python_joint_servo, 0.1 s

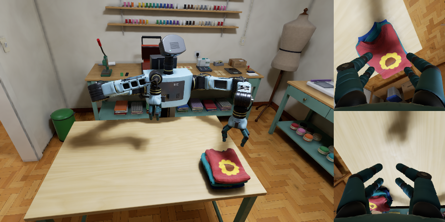R joints 106 49 -74 131 109 -104 -73, 334 -139 231, 14 -3 -99, -92 37 -14, 27, tips 18 -22 131, 19 22 131, -19 21 131, -19 -22 131. L joints 106 39 -93 77 97 -93 -93, 574 218 202, 12 -1 -99, 66 75 7, 70, tips 18 43 131, 19 -43 131, -19 -43 131, -19 43 131. Torso joints 617. Base. Camera 1157 -294 788, -82 22 -53, 24 97 4
right.servo_j([1.859, 0.857, -1.300, 2.293, 1.902, -1.816, -1.277])
right.gripper.move(0.027)
right.move_thumb(0.018, -0.022, 0.131)
right.move_index(0.019, 0.022, 0.131)
right.move_middle(-0.019, 0.021, 0.131)
right.move_ring(-0.019, -0.022, 0.131)
left.servo_j([1.850, 0.677, -1.627, 1.344, 1.687, -1.627, -1.626])
left.gripper.move(0.070)
left.move_thumb(0.018, 0.043, 0.131)
left.move_index(0.019, -0.043, 0.131)
left.move_middle(-0.019, -0.043, 0.131)
left.move_ring(-0.019, 0.043, 0.131)
torso.move(0.617)
base.move(0.000, 0.000, 0.000)

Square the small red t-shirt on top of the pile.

right.move_thumb(0.018, -0.021, 0.131)
right.move_middle(-0.019, 0.022, 0.131)
right.move_ring(-0.019, -0.021, 0.131)
left.servo_j([1.856, 0.758, -1.625, 1.407, 1.682, -1.638, -1.600])
base.move(0.000, 0.000, -0.029)
